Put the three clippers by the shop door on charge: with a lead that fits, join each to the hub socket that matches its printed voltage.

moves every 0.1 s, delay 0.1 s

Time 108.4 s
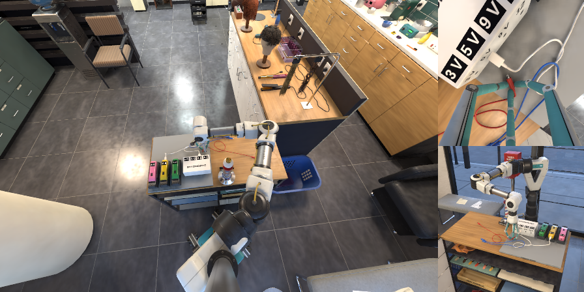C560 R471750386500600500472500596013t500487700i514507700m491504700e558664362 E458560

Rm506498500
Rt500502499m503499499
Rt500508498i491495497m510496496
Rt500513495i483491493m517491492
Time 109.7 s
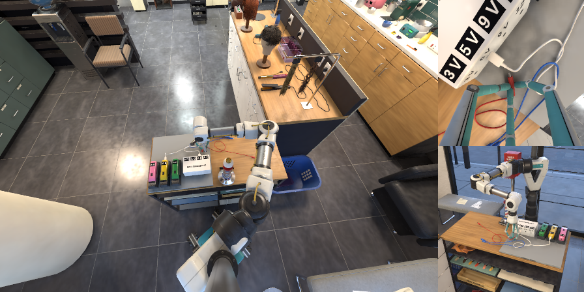C560 R471751386500600500472500596005t500493697i512508699m496500698e559664362 E458560

R502502497502500503500
R502502497502500505500
R502502497502500505500
R502502497502500505500
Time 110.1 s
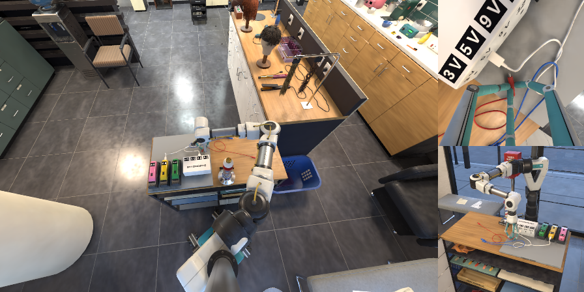C560 R471751386495600502472496596005t500493697i512507699m496500698e563664360 E458560

R501501497502499504500i479488491
R501498498
R501494498501497503500
R501488498502495504500
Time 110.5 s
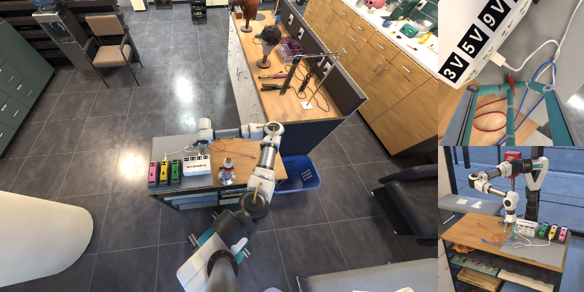C560 R471751386491599504471493596004t500493697i512508699m496500698e566664359 E458560

R501483498502491506500i478487490
R502480499503487506500t500508497i481488492m516493493
R501482499502486506500t500506499i484490494m513495495
R501485500502488505500
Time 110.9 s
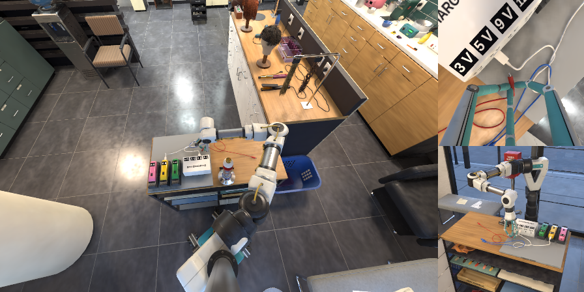C560 R471746386484599505461489591005t500492698i512507699m496500698e571662357 E458560

R500490499501492503500t500507498
Ri485491494m514496494
hold
hold
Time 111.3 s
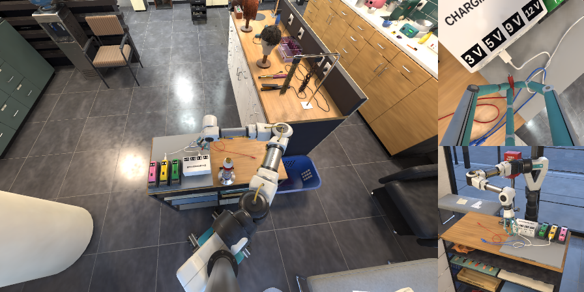C560 R471743386480598505454486587005t500491698i512507699m495500698e573662356 E458560

R502499498500498502500
R504499497500495504500
R507499496500490507500t500506498i486491495m513497495
R508499495501485509500m513498495
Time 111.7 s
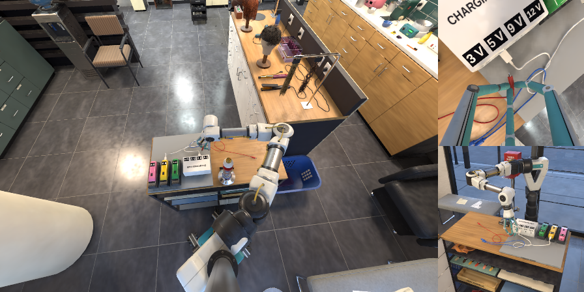C560 R472743385477597504451485586005t500491698i512507699m495500698e576661354 E458560

R509500494502480512500i487491495
R509501493502477515500t500505498
R509501492503477516500
R507500491504479515500
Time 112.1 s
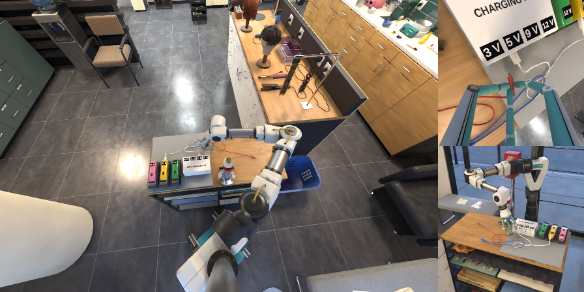C560 R473743384463593499435475572006t500491698i512507699m496500698e585660348 E458560

R505500489504484512500
R503500488503488509500
R502501489
R502501492i486491494m514498494
